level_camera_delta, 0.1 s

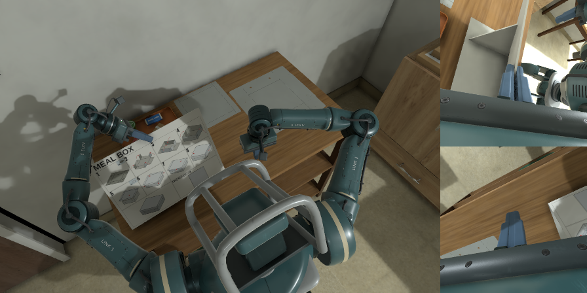R 61 872 529, -1 100 1, -95 0 -31, 0. L -308 798 570, 74 67 2, 47 -50 -72, 3. Base. Camera 1075, -6 83 55, 100 8 0

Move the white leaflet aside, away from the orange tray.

R500500500500500500501 L488489488499491499497 B500500500
